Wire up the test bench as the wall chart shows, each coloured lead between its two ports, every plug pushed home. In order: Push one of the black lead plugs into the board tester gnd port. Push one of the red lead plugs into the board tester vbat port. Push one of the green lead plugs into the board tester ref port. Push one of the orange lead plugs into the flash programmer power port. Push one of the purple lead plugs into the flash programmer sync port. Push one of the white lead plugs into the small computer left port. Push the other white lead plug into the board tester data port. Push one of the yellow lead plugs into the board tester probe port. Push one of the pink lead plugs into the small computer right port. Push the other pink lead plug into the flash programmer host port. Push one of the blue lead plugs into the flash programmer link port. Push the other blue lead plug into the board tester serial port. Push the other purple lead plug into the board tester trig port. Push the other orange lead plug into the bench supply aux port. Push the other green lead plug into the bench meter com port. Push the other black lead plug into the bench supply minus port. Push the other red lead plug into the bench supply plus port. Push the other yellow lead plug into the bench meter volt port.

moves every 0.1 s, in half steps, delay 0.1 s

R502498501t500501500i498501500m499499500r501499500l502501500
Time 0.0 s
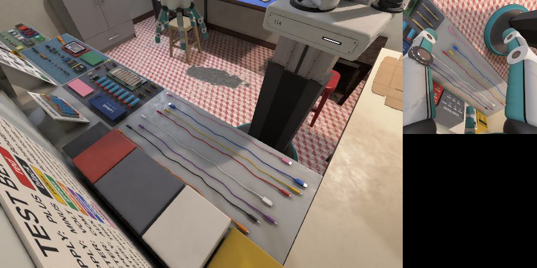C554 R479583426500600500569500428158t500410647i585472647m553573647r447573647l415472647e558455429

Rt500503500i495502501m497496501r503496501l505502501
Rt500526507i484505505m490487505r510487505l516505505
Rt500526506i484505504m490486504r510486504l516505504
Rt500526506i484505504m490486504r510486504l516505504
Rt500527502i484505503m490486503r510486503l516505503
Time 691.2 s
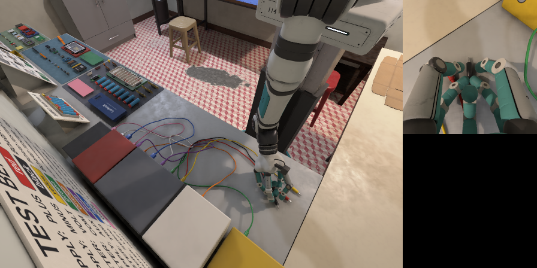C554 R557664304513570429432558545022t500471647i527491646m505506645r512483593l492497645e540521330

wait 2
R501496503
R501490503
R501480504m500498499l504500499
R501470504m501494499l505497500
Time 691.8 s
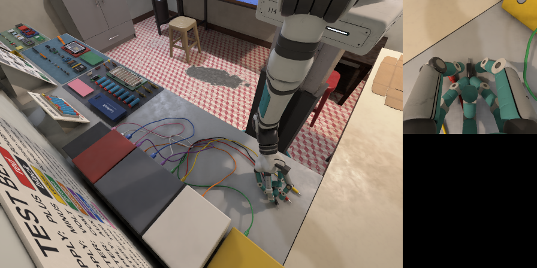C554 R557663304513570429432558545023t500471647i527491646m503508646r512483593l491500646e540520330

R499472502m501495499l505496500
R501482503m499497499l503499499
R500490500m498499499l501501499
Rl501502499
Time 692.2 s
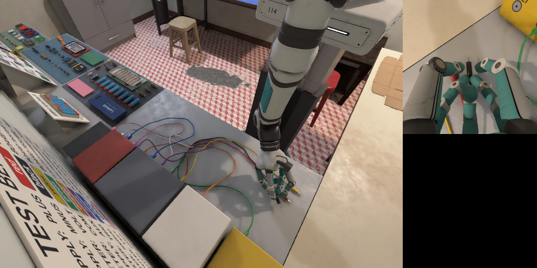C554 R557659304513570429432558545023t500471647i527491646m506505647r512483593l494496646e540515330

hold
hold
R497496503500504500500
R492496504500508500500
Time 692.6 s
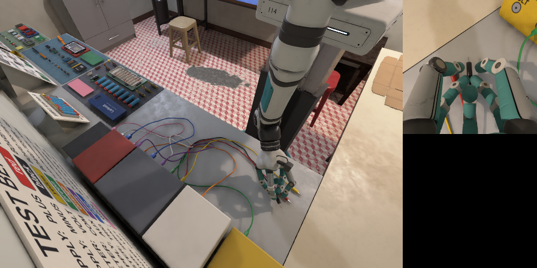C554 R557658304513570430432558545023t500471647i527491646m506506647r512483593l493497646e540515330

R488494504498512499500
R484492503498518499500
R478490503498526499500
R473488504498532499500
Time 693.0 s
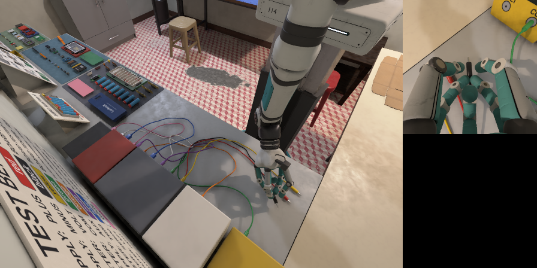C554 R554657304507569428436558551023t500471647i527491646m506506647r512483593l493497646e541514330

R466488505497534501500
R462488506497536501500
R456490506497538501500
R454492505497538501500
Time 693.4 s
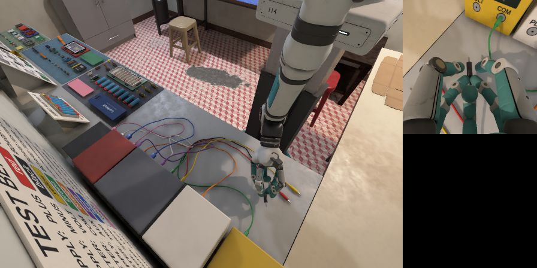C554 R547655305489568428451559564023t500471647i527491646m506506647r512483593l493497646e545513328

R449494506497538501500
R444494508497536501500
R440496507497536503500
R439498505497536503500
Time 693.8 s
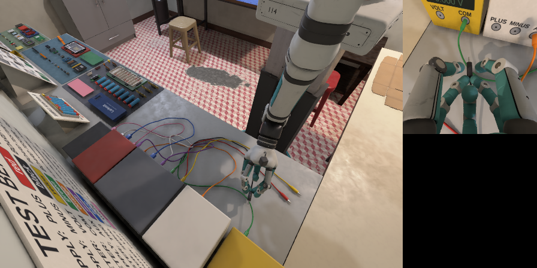C554 R535654306470567432470560574023t500471647i527491646m506506647r512483593l493497646e546513328

R441500501499532502500
R439500494499526502500
R439502486499522502500
R444504483499516502500
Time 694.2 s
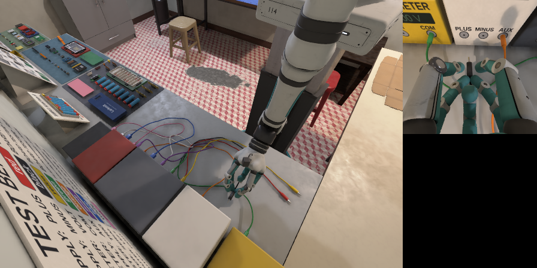C554 R521654305454566440486561578023t500471647i527491646m506506647r512483593l493497646e544512329

R455502483500510500500
R465502484500506500500
R477500486
R488500492
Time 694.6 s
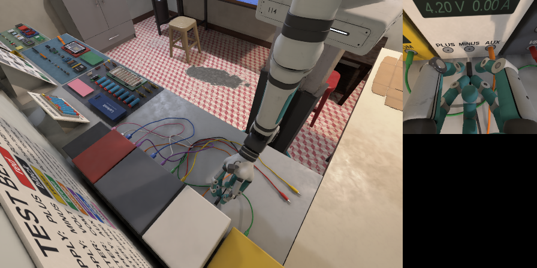C554 R511655301449565444493561579023t500471647i527491646m506506647r512483593l493497646e540513330

hold
hold
hold
R499496502
R498496499
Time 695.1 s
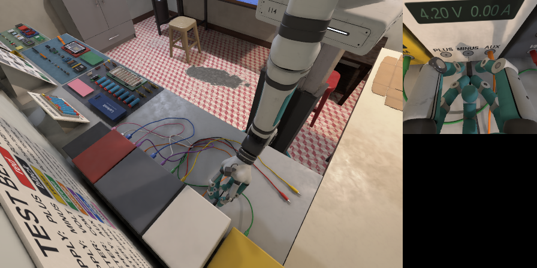C554 R509655299448565445493561579023t500471647i527491646m506506647r512483593l493497646e540513330

R496496499
R496496499
R496496499
R497496497
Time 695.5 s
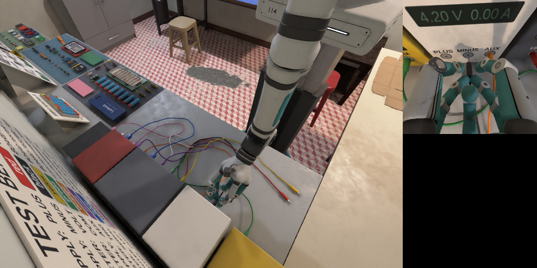C554 R509655299448565445493561579023t500471647i527491646m506506647r512483593l493497646e540512331

R495498496
R495498496
R496498499
hold
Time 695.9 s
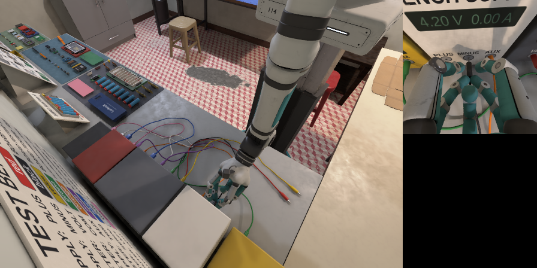C554 R508655298448565445493561579023t500471647i527491646m506506647r512483593l493497646e539512331

R498498499l503501498
Rl504502497
Rm498498498
Rm497498498l505502497
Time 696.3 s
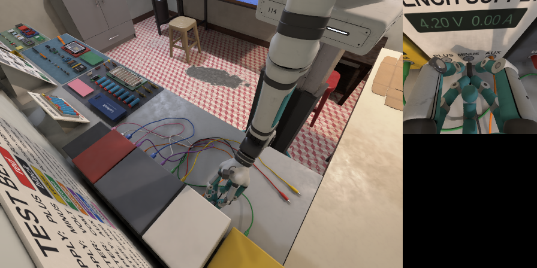C554 R508655297448565445493561579023t500471647i527491646m505506647r512483593l493498646e539512331

R499498502497498501500m496497497l506502496
R497498501494492504500m495496496l507502496
R494498498494488506500m495494496l507501496
R491496495494490504500
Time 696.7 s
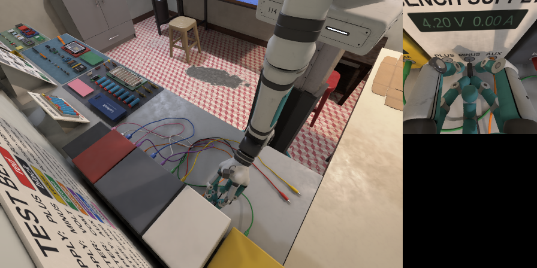C554 R508655297449563441489563577023t500471647i527491646m504507646r512483593l493498646e538513331

R491494490l506500497
R489494488m496494496l506499497
R489494488m496493496
R489492488
